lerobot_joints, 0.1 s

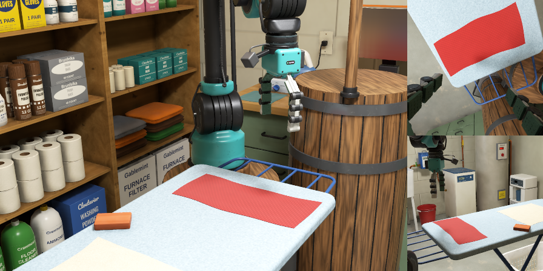R joints -94 -4 102 0 90 87, 177 414 1045, 0 -1 -100, 13 -99 1, 116. Camera 526 1386 1374, -18 -93 -33, -98 19 -2
{"j1.pos": -94.2, "j2.pos": -3.8, "j3.pos": 102.2, "j4.pos": -0.1, "j5.pos": 90.3, "j6.pos": 86.5, "grip.pos": 100}

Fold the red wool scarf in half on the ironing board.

{"j1.pos": -94.9, "j2.pos": 3.5, "j3.pos": 106.2, "j4.pos": 0.2, "j5.pos": 89.9, "j6.pos": 74.7, "grip.pos": 66}
